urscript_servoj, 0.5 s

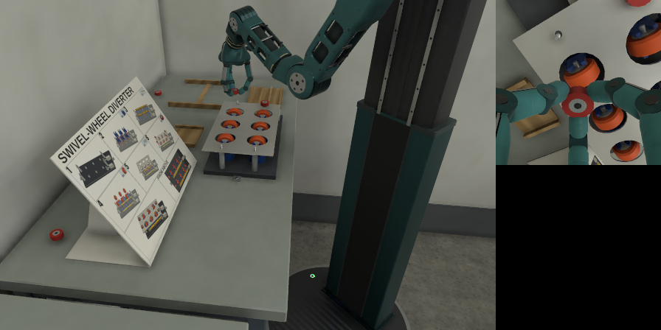R joints 85 23 98 -12 -83 -163, 96 -473 155, 0 0 -100, 25 97 0, 21, tips 0 -18 151, 16 9 151, -18 10 152. Torso joints 811. Base. Camera 805 467 632, -53 -65 -55, -78 63 1
servoj([1.4886, 0.3947, 1.7095, -0.2156, -1.4418, -2.8478])
rq_move(218)
set_thumb([0.000, -0.018, 0.151])
set_index([0.016, 0.009, 0.151])
set_middle([-0.018, 0.010, 0.152])
set_torso([0.811])
set_base([0.000, 0.000, 0.0000])

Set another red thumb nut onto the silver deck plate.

servoj([1.5745, 0.4730, 1.5229, -0.1855, -1.3227, -2.8739])
rq_move(243)
set_thumb([0.000, -0.005, 0.145])
set_index([-0.002, 0.000, 0.142])
set_middle([0.001, -0.002, 0.141])
set_base([0.000, 0.000, 0.0001])
